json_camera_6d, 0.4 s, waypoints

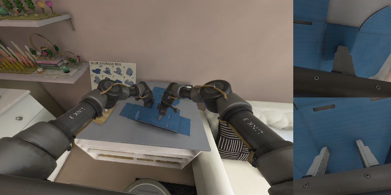R 103 135 819, -20 65 73, -26 69 -68, 58. L 30 49 891, 15 30 94, 28 -93 25, 0. Base. Head 6 45. Camera 694, 0 -70 -71
{"right": {"position": [0.103, 0.135, 0.819], "rotation": [0.945, 0.325, -0.026, -0.255, 0.689, -0.679], "gripper": 0.058}, "left": {"position": [0.030, 0.049, 0.891], "rotation": [-0.949, -0.222, 0.223, 0.276, -0.928, 0.251], "gripper": 0.000}, "base": [0.000, 0.000, 0.000], "head": [0.110, 0.794]}

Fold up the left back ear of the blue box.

{"right": {"position": [0.101, 0.148, 0.828], "rotation": [0.946, 0.324, -0.024, -0.252, 0.684, -0.685], "gripper": 0.060}, "left": {"position": [0.032, 0.069, 0.854], "rotation": [-0.946, -0.204, 0.250, 0.293, -0.868, 0.401], "gripper": 0.040}, "base": [0.000, 0.000, 0.000], "head": [0.110, 0.793]}
